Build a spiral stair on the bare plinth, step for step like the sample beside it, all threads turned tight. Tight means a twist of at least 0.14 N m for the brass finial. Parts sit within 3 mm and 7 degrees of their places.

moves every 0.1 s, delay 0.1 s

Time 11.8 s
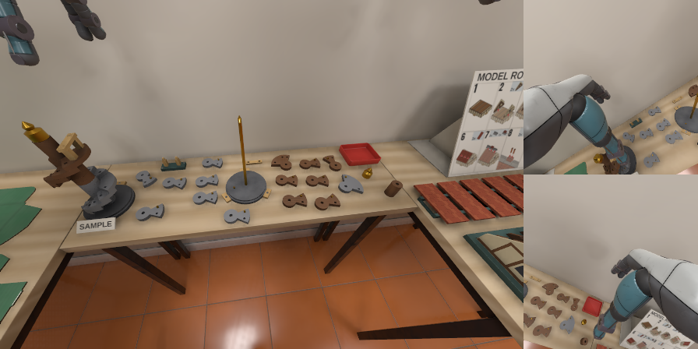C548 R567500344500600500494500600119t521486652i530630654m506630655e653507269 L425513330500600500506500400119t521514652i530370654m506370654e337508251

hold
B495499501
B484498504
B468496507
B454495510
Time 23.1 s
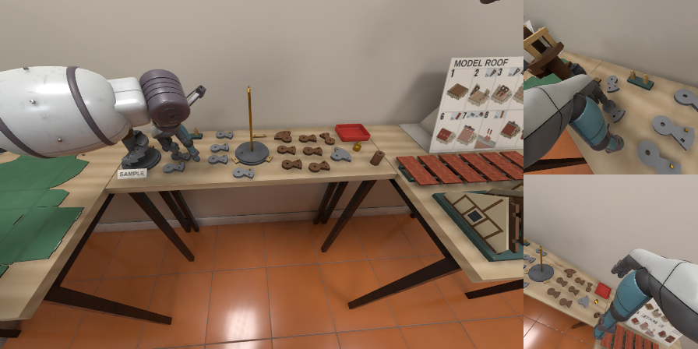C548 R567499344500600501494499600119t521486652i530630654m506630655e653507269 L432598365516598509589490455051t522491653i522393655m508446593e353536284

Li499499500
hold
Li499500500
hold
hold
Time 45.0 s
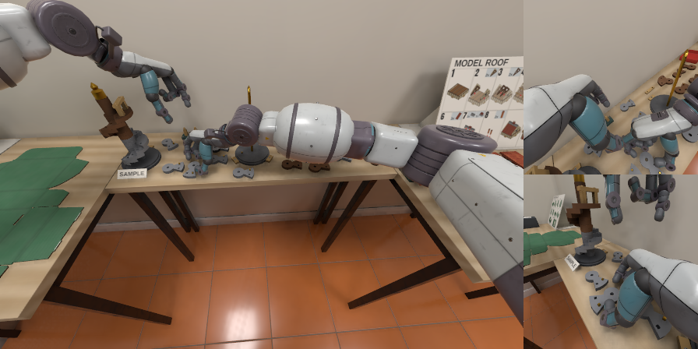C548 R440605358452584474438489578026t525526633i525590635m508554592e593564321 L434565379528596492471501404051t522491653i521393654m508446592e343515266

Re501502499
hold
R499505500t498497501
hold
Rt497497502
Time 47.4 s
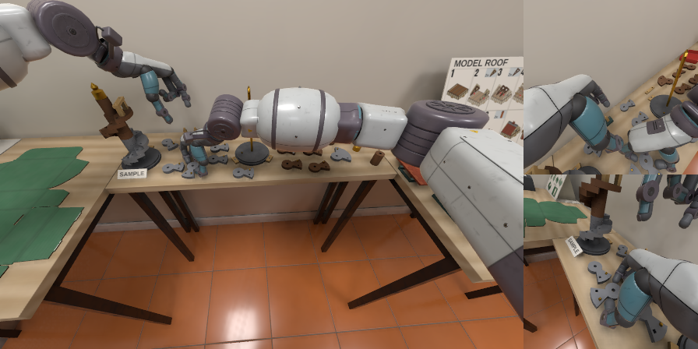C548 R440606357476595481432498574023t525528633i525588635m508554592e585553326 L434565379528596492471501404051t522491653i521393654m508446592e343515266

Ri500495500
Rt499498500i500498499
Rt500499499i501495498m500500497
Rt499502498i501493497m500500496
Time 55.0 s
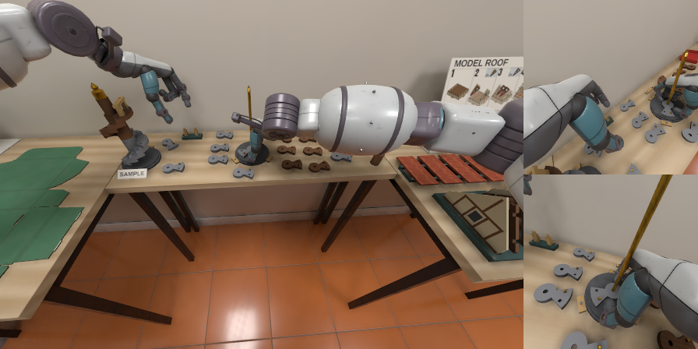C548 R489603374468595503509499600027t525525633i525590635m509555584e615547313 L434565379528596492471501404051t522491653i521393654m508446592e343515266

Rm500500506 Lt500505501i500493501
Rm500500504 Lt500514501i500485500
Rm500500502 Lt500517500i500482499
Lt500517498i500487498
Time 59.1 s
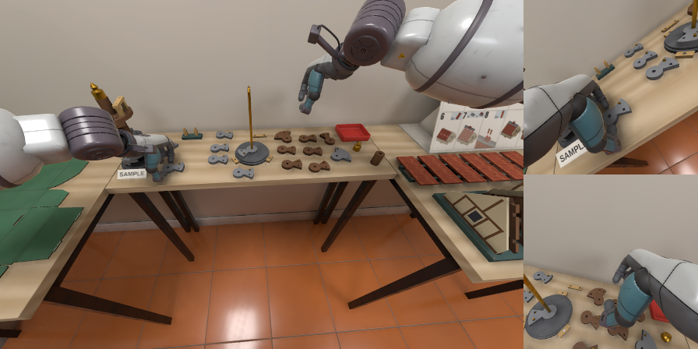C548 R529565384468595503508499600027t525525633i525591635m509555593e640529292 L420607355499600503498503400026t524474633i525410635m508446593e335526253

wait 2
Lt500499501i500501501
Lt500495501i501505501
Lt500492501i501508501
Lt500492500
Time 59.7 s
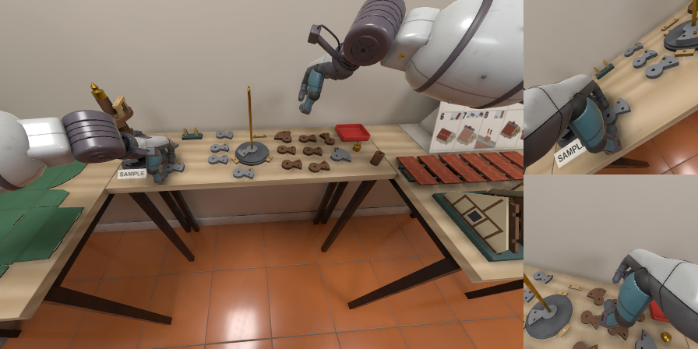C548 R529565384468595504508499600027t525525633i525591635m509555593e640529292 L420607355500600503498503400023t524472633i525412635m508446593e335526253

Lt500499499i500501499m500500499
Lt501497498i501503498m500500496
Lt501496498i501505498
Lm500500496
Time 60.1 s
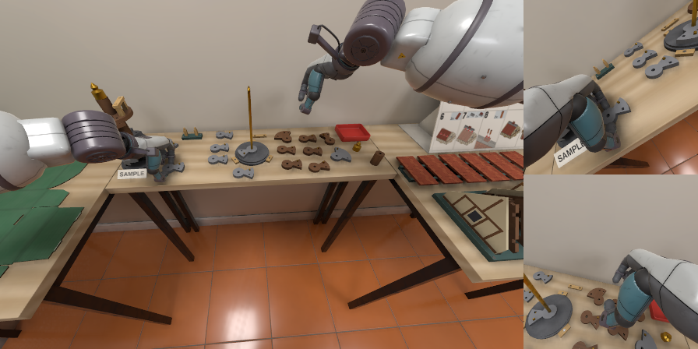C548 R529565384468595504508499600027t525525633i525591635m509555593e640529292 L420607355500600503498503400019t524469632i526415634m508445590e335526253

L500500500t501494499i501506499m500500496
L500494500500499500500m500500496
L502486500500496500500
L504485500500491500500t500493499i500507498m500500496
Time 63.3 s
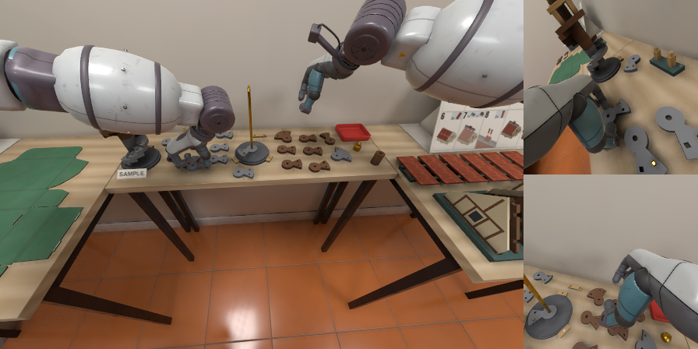C548 R529565383468595504508499600027t525525633i525591635m509555593e640529292 L440607356498600500600502499018t523468633i525416635m509444578e378513304

hold
hold
Lt501497499i500503499
L500500500t500500501i500501500
Lt500501500i500499500
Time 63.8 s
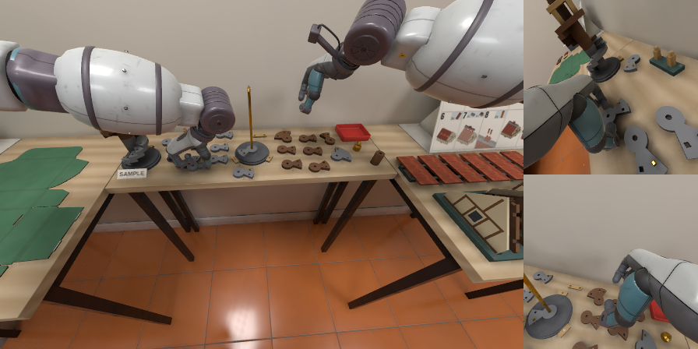C548 R529565383468595504508499600027t525525633i525591635m509555593e640529292 L440607356498600500600502499018t524468633i525415635m509444578e378513304

hold
Lt500501500i500499500
Lt500502500i500499500
Lt500505500i499495500m500500501
Lt500506500i499494500m500501506
Lt500504500m500502509
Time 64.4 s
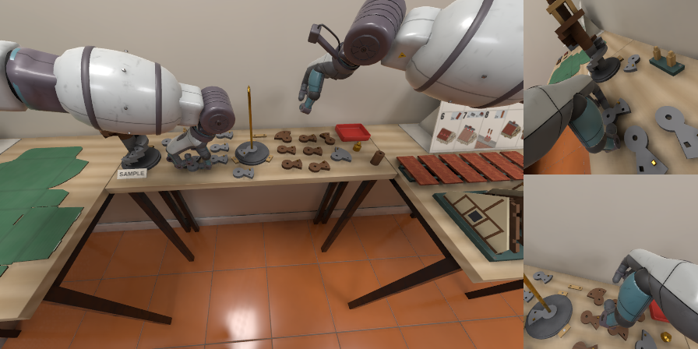C548 R529565383468595504508499600027t525525633i525591635m509555593e640529292 L440607356498600500600502499025t524473633i525411635m509444579e378513304

L500496500t501501500i500496500m500502509
L500489500500501500500t501499500i500498500m500500507
L497480502501505500500i500502499m500499505
L493473504502511500500t500496499i500506499m500499500
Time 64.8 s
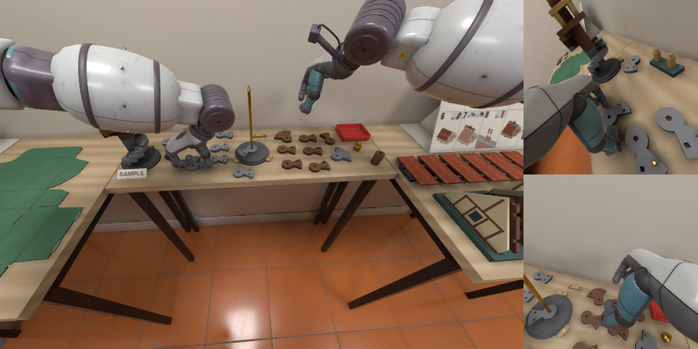C548 R529565383468595503508499600027t525525633i525591635m509555593e640529292 L440604356498600500600502498028t524475633i525407635m509446590e377511302

L489470505503516499500t500499499i500501500m500500502e483481481
L487472506503518499500t500501500i500500501m500500502
R498501497500501500500 L486474507503518499500t500501501
R493503494500504500500 L487476507503518499500
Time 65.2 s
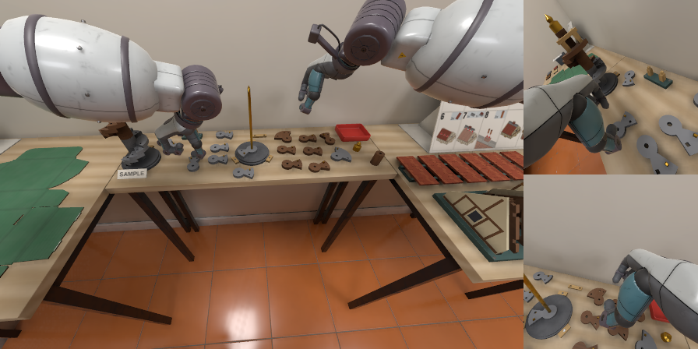C548 R529565384468595504509499600027t525525633i525591635m509555593e640529292 L435592359500600504597501475026t524474633i525410635m508446593e368504293

R485506488500509500500 L487476507503518499500
R475509480500514500500 L487476507503518499500e476492472
R469511475500517499500 L486476506503518498500e476493470
R466512474500519499500 L486476507503518498500e473502469
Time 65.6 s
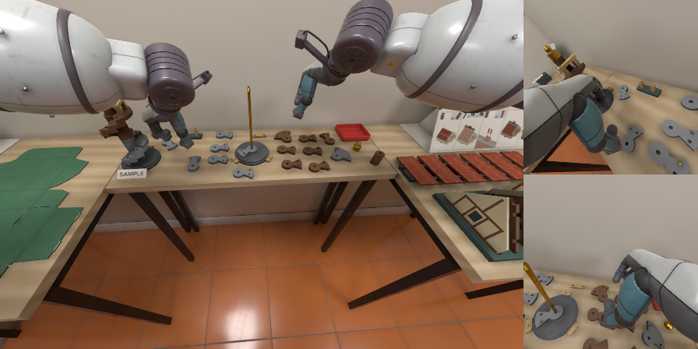C548 R521568377468594508524499597027t525525633i525591635m509555593e635529298 L430582362502600508587502450026t524474634i525410635m508446593e358501282

R465512475500519499500 L486476507503518498500e472512470
R464514478499519499500 L486477507502518497500e473516470
R464513481499520499500 L486476508502518497500e476509469
R464513483499520498500 L486476508502519497500e478511470
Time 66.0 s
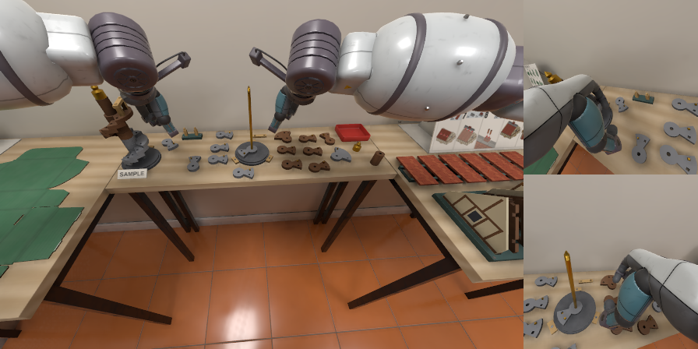C548 R507573368472595516550500587027t525525633i525591635m509555593e618529311 L425571365508599509570501429026t524474634i525410635m508446593e348505270

R465512485500519498500e443493532 L487476507502519497500e480517473
R464513487500519499500e441481528 L486477507502518496500e482518475
R464512490499520499500e438472525 L486477507502518496500e485510476
R464512492499520498500e434470521 L486476508502518496500
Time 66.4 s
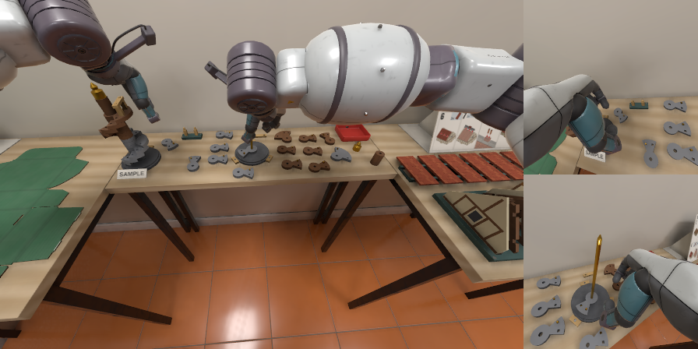C548 R492579362478595523572500569027t525525633i525591635m509555593e595523323 L420561368514599508548501413026t524474634i525410635m508446593e340511259

R464512493499519498500e435469516 L487476508501518496500
R464512494499519499500e434472511 L486476508501518496500e496503490
R464512495499520499500 L486476508501518496500
R464512496500520499500e434476503 L487476508501518496500e496504492
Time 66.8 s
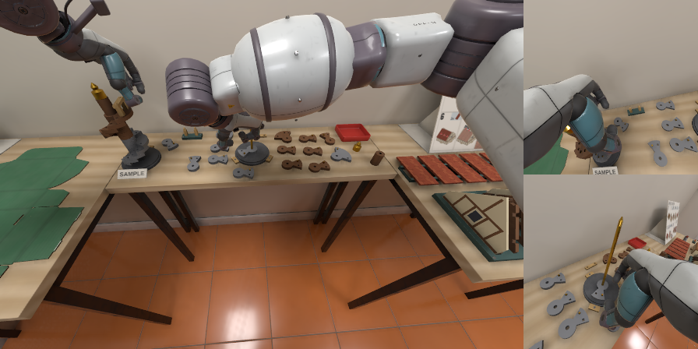C548 R478585360486595527589500546027t525525633i525591635m509555593e567515329 L414552371519598505523500403026t524474634i525410635m508446593e337512253

R464514496499519499500e433469498 L487477508500518496500e498503495
R464509497500519500500e435472494 L486476508500518496500e500501499
R464511496499519500500e440491494 L486475508500518496500e501500503
R464511497500519500500e447510497 L488477509500518496500e503499507
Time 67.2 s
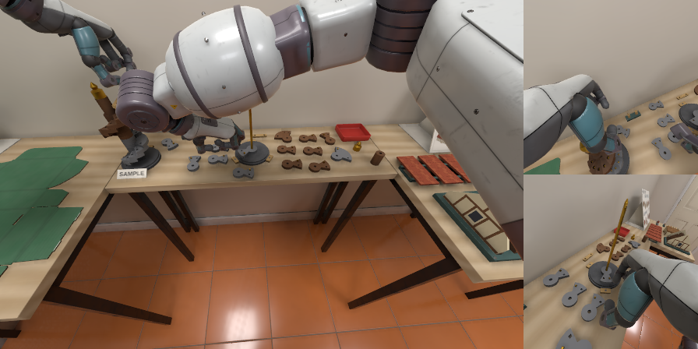C548 R463589358495595530598499519027t525525633i525591635m509555593e540504328 L409540374525597499497500400026t524474634i525410635m508446593e337512253

R465513496499519500500e456535501 L489480508500516497500e502500504
R465514496499518500500e460545501 L491483507500513498500
R468513497500517500500e460535497 L494488505499509498500
R473510497500514500500e464516493 L497492503499506499500
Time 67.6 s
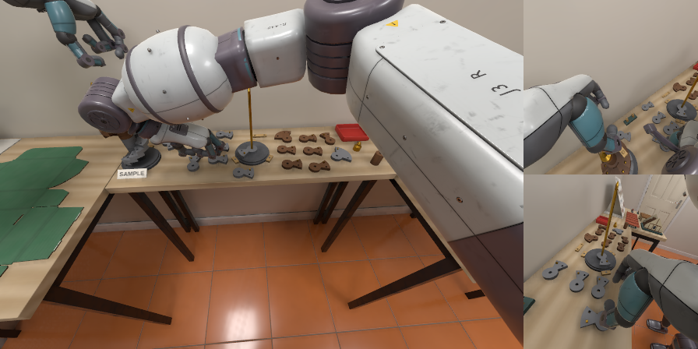C548 R448595357504596528600499491027t525525633i525591635m509555593e521519327 L405532377527596494475501403026t524474634i525410635m508446593e338511256

R481507497500510500500e473506493 L498497500
R488503499501506500500e484503495 L499497500500501500500
R494502499500503500500e491501497 L500498501500501499500
R497502500500502500500 L500500501
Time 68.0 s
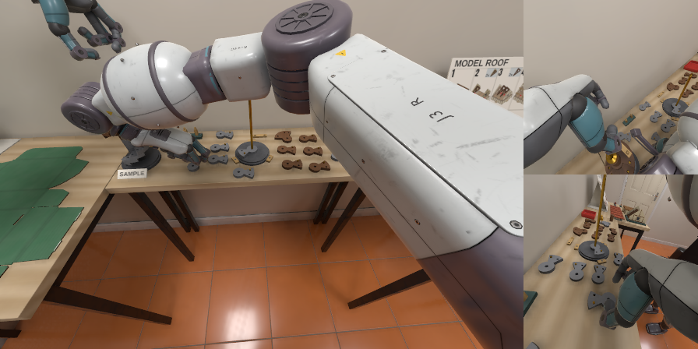C548 R441598356508596527597498477027t525525633i525591635m509555593e513521325 L404531377528596492471500404026t524474634i525410635m508446593e339511257

R498501501 L500500500500500500500
hold
hold
hold
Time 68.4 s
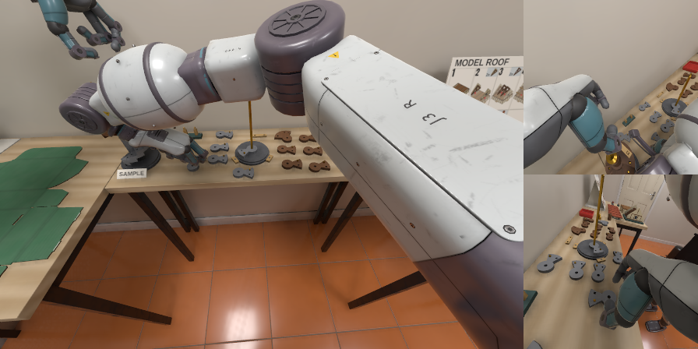C548 R440598356509596527597498476027t525525633i525591635m509555593e512521325 L404530377528596492471500404026t524474634i525410635m508446593e339511257

hold
R500506501
R500512501e501510501
R501518500e502517502
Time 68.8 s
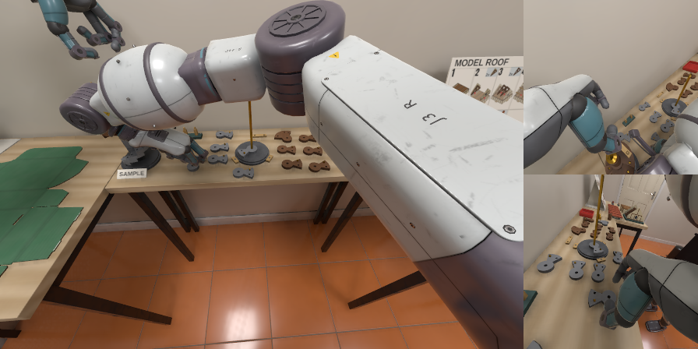C548 R440599356508596527597498476027t525525633i525591635m509555593e512523325 L404530377528596492471500404026t524474634i525410635m508446593e339511257

R501520500
R500517500
R500511500e501512501
R500505500
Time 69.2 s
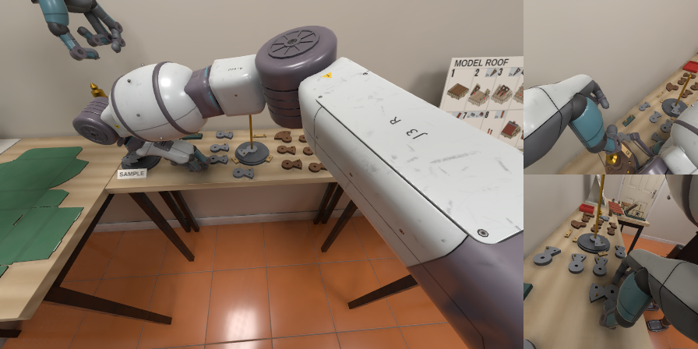C548 R440607356509596527597498476027t525525633i525591635m509555593e512529326 L404530377528596492471500404026t524474634i525410635m508446593e339511257

hold
Rt499500501
R500502500500500500500
hold
Rt499500501
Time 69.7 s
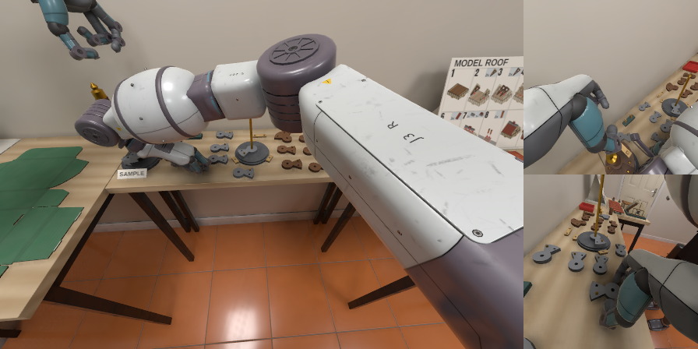C548 R440607356508596528597499476027t525526633i525591635m509555593e512529326 L404530377528596492471500404026t524474634i525410635m508446593e339511257

Rt499502500i500498500
Rt499505500i500495500
Rt499508500i501492500
Rt500510500i501495500
Rt500506500i500499500
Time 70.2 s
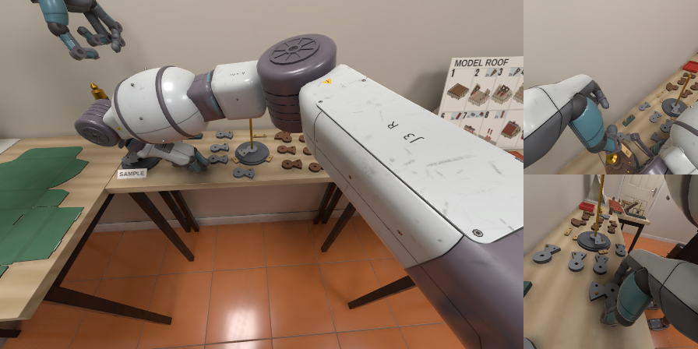C548 R440607356508596528597499476019t525531633i525585635m509555593e512529326 L404530377528596492471500404026t524474634i525410635m508446593e339511257

R501502500t500498500i500498499m500500499
Rt500500499i501495498m500500496
Rt500502498i501492497
Ri501494498m500500496
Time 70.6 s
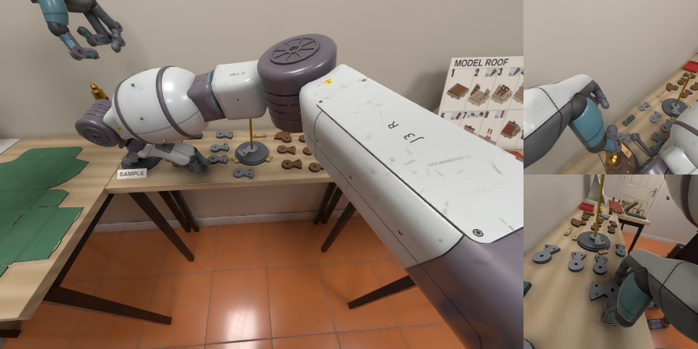C548 R440607356508596528597499476018t525531632i526584635m509555590e513529326 L404530377528596492471500404026t524474634i525410635m508446593e339511257

Rt500506499i501493498m500500496
R500501500m500500496
Ri501492498m500500496
Rm500500496
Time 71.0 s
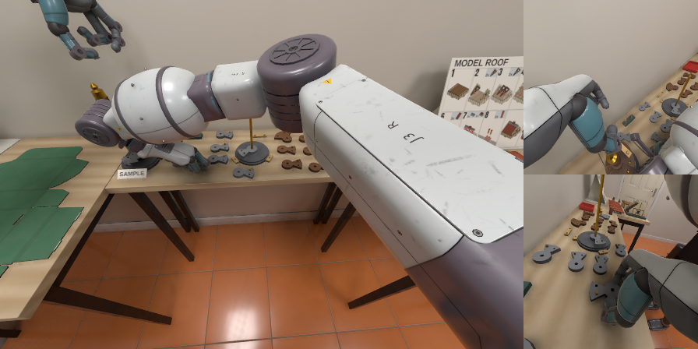C548 R440607356508596528597499476018t525532633i525584635m509555585e512529326 L404530377528596492471500404026t524474634i525410635m508446593e339511257

hold
Rm500500496
R500500500
R500492500
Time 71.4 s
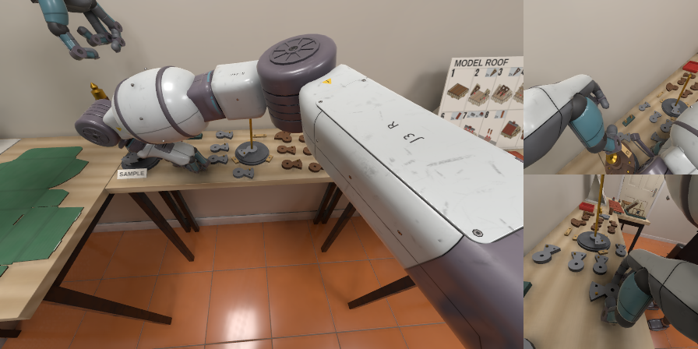C548 R440607356508596527597499476018t525532633i525584635m509555580e512529326 L404530377528596492471500404026t524474634i525410635m508446593e339511257

R501482500500498500500t500504499i501494498m500501498e503484500
R503473500500492501500t500502499i501496499m500501499e509474501
R505469501500486501500t500501499e516474503
R507473501500483500500m500500502e521482504
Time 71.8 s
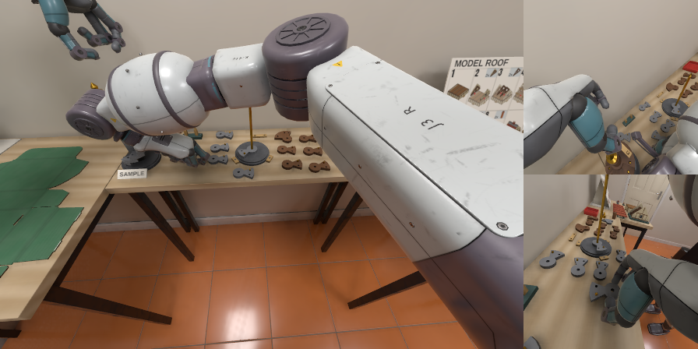C548 R441597357504596528599500487018t524531633i526584635m509556579e516521326 L404530377528596492471501404026t524474634i525410635m508446593e339511257

R507479502499481500500t500502499i500495498m500500501e523488505
R507480503500480500500t500503499i500494498e523485504
R507483502500481500500t501504499m500500499e524483503
R507481502500481500500t500505498i501493497e524483502
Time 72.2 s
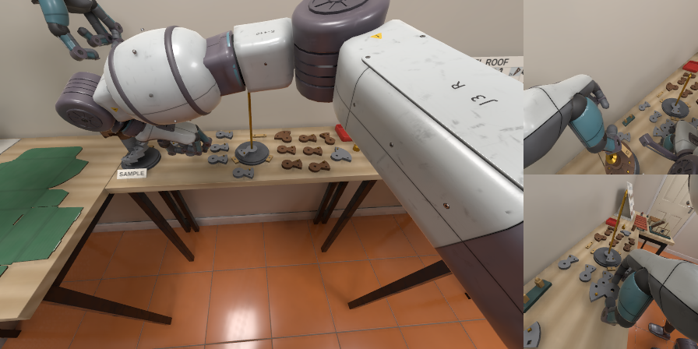C548 R444588357496596528599500515018t524531633i525584635m509556579e526513328 L404530377528596492471500404026t524474634i525410635m508446593e339511257

R507482502500481500500i501492497e524482501
R507480503500481501500e527475499
R508482502500481501500i501493498e526479499
R507481502500481500500
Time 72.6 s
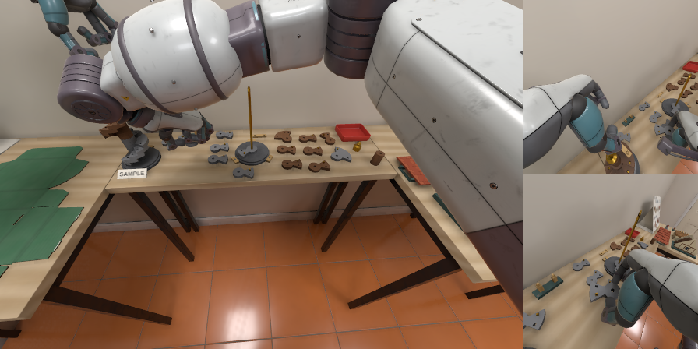C548 R446580358488596526591500542018t524531633i526584635m509556579e537506328 L404530377528596492471500404026t524474634i525410635m508446593e339511257

R507482503500480500500 L500500501
R507482503500480500500
R508481503500481501500
R507481503500481501500
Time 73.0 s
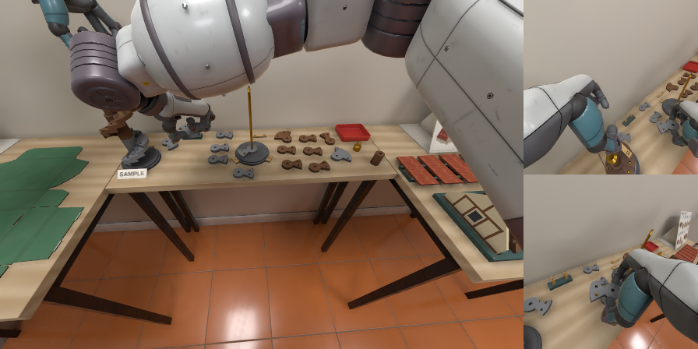C548 R449573359481596522575500566018t524531633i525584635m509556579e550499327 L404530377528596492471500404026t524474634i525410635m508446593e339511257

R507481503499481501500
R507482503499480500500
R507481503500480501500
R507482503500481501500
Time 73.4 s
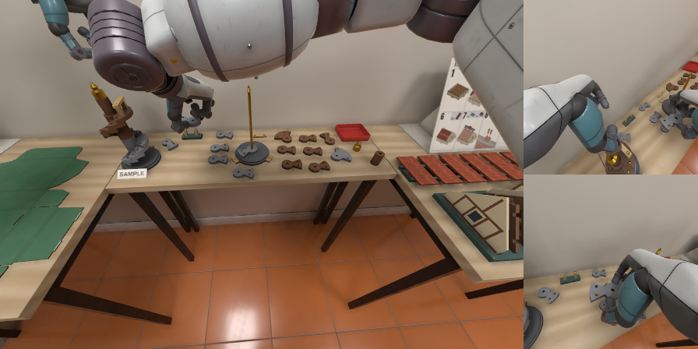C548 R452565360475596515553500585018t524531633i525584635m509556579e564496325 L404530377528596492471500404026t524474634i525410635m508446593e339511257

R507481503500481501500
R507481503500480501500
R507481504500480501500
R508482504499481501500
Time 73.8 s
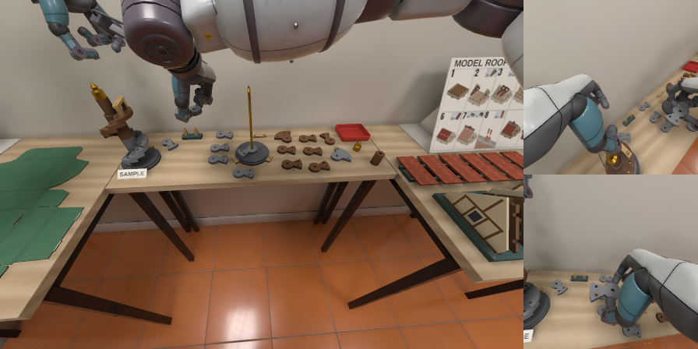C548 R454557361472596507526500597018t524531633i525584635m509556579e577495322 L404530377528596492471500404026t524474634i525410635m508446593e339511257

R508482505499481501500
R509483505499481501500
R511483506500481501500e531503491
R513484506500480501500
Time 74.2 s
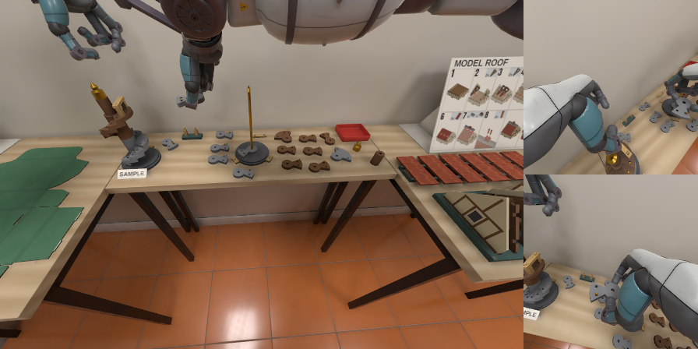C548 R458549362471596499498501600018t524531633i525584635m509556579e589496319 L404530377528596492471500404026t524474634i525410635m508446593e339511257

R515485507500480500500
R518486508499481500500
R520487509499481501500
R524490511499481501500
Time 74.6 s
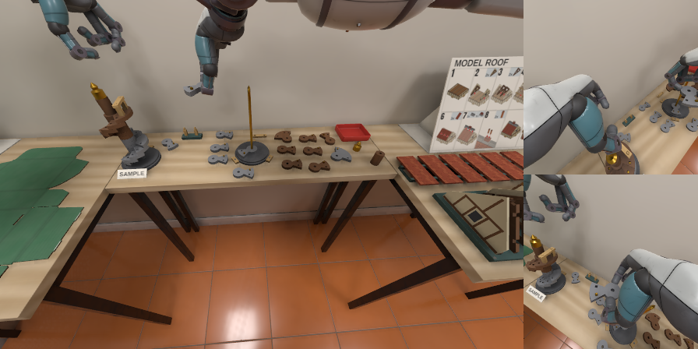C548 R465543365473596491470500595018t524531633i525584635m509556579e601500316 L404530377528596492471500404026t524474634i525410635m508446593e339511257

R527491512499481501500
R533493514499481501500
R538496515499481500500
R537500515499483500500e520518493
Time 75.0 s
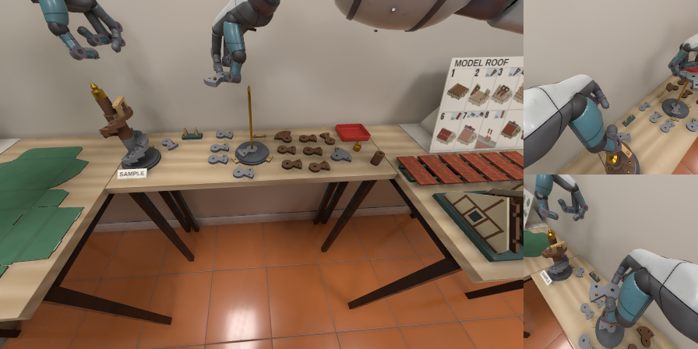C548 R479540370476596484444500583018t524531633i525584635m509556579e611508312 L404530377528596492471500404026t524474634i525410635m508446593e339511257

R532504514499487500500e516515494
R522507509499492500500e511513496
R511509504499496500500t501505498e506508498
R504508502e502506500
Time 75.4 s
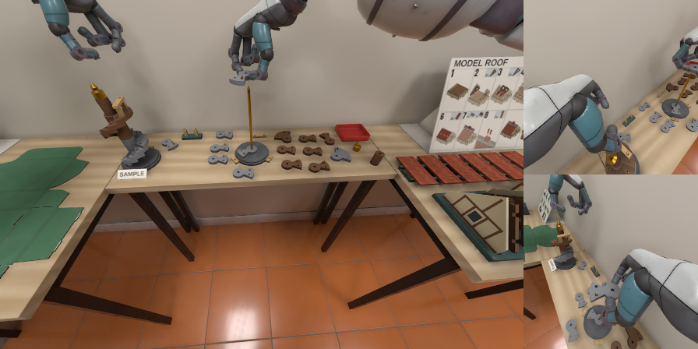C548 R489543374478595480433501575018t524531633i525584635m509556579e616513310 L404531377528596491471500404026t524474634i525410635m508446593e339511257

R501502501500499500500t501503499i500495499e500500500
Rt501501499i501497499e500501500
Rm500500501
Rm500500502
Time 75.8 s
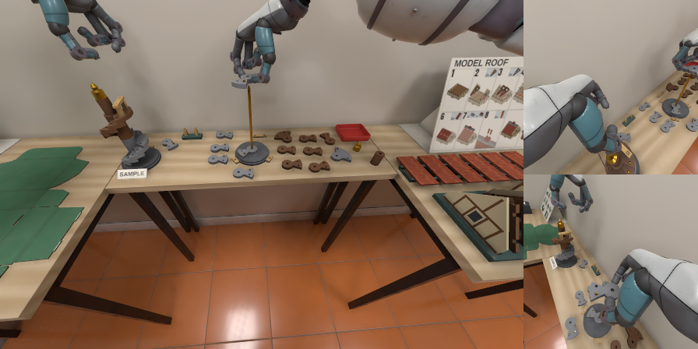C548 R489543374479596480433501574019t525531633i526585636m509556579e617513310 L404530377528596492471500404026t524474634i525410635m508446593e339511257

hold
R500501500
R500505501500501501500
R501509501499502502500
R501515501
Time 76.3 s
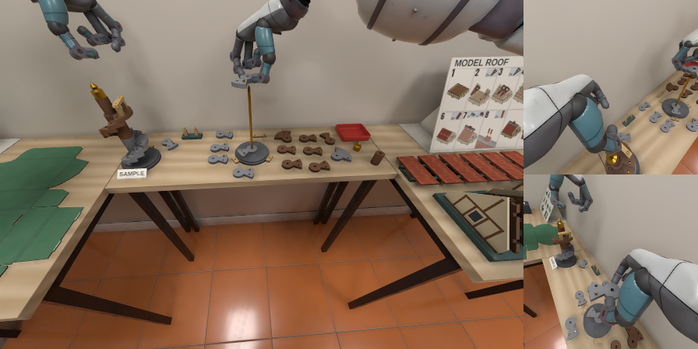C548 R489544374478595480434500575019t525531633i526585636m509556581e617515310 L404530377528596492471500404026t524474634i525410635m508446593e339511257

R501521500
R500533500
R500542500e504517500
R500547500e505517499
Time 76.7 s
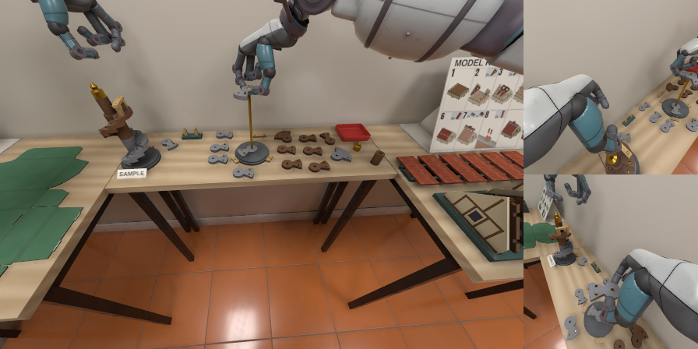C548 R489555374477595479434500575019t525531633i526585636m509556581e619521310 L404530377528596492471500404026t524474634i525410635m508446593e339511257

R500546500500501501500
R500547500m500499501
R500547500
R500547499e500520501
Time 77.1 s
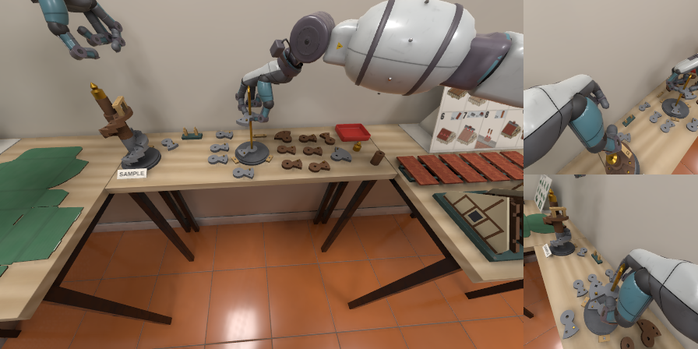C548 R489575374476595479435500576018t525531633i526585635m509555581e620530310 L404530377528596492471500404026t524474634i525410635m508446593e339511257

R500546499t499501500e499518501
R499541499e500517500
R499536499t500502499i500495498e498515501
R500525499i500494498m500501499
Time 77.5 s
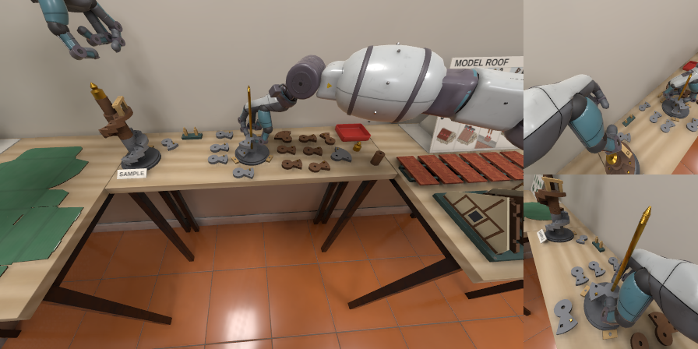C548 R489594374476595479435500576018t524531633i526585635m509555582e620537310 L404530377528596492471500404026t524474634i525410635m508446593e339511257

R500516500t501504499m500501498
R500508500t501504499i501493498
R500504500i501494498m500500498
Rt501503499i501495499
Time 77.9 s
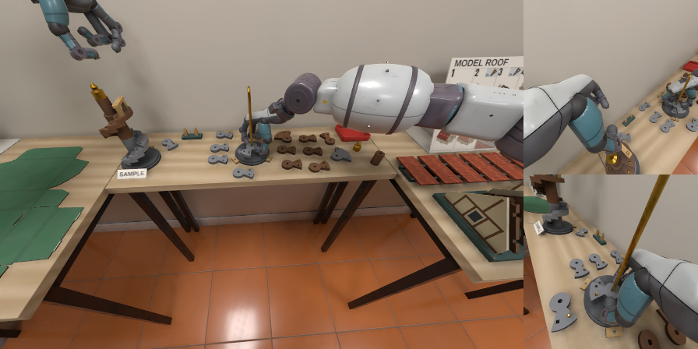C548 R489600374476595479435500576018t525531633i525584635m509556580e619539311 L404530377528596492471500404026t524474634i525410635m508446593e339511257

Ri501494498
Rt500504499
Rt500505498i501493497
Rt500504498i501494498
R500500499t500501500i500498500
Rt500499500i500501500
R500499500
Rt500498500
Ri500501500
Rt501496500i500503500
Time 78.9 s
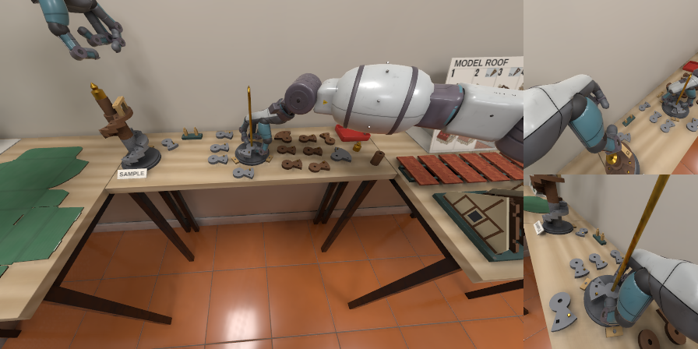C548 R489600374476595479435500576021t525530633i525586635m509556579e620539310 L404530377528596492471500404026t524474634i525410635m508446593e339511257

Rt500495500i499506500m500499504
Rt499497500i499504500m500499508
R500496500t499499500m500498509 L503504499500498500500
R501489501m500500508 L508511498500496500500
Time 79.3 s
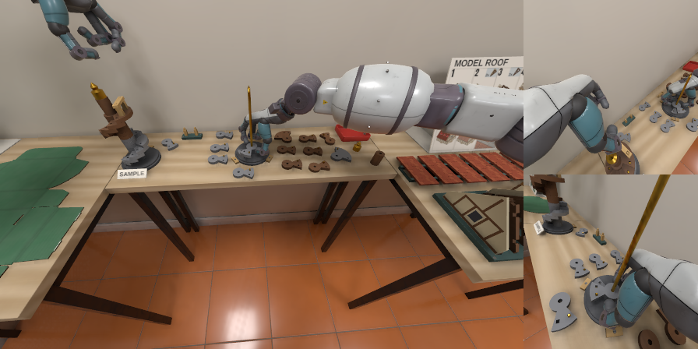C548 R489600374476595479435500576027t524525633i525591635m509554585e620539310 L404530377528596492471500404026t524474634i525410635m508446593e339511257

R511482508500501500500m500500506 L516522496500491500500
R525479516500502500500 L525533494500486500500
R535475517500504500500 L532540492501482500500
R539470513500507500500m500500501e522484483 L535543491501481500500e499503498
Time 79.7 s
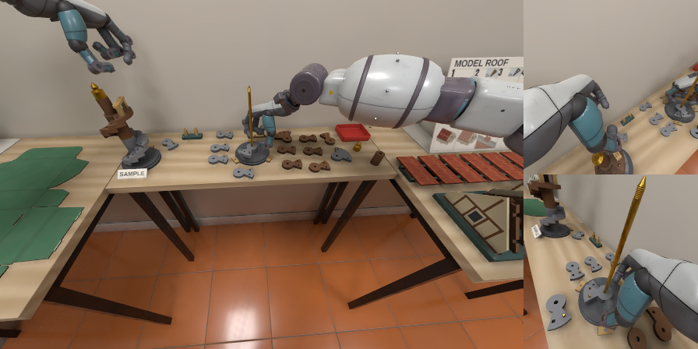C548 R496592379475595480437500577027t524525633i525591635m509554592e624536307 L412541376529596496486500401026t524474634i525410635m508446593e337514254

R540467508501510499500 L535544491501481500500e501502503
R540466505501511499500 L535544491501481500500e504502510
R540467504500510499500 L535545491501481500500e507502516
R539467505500510499500 L535545491500481500500e511502523
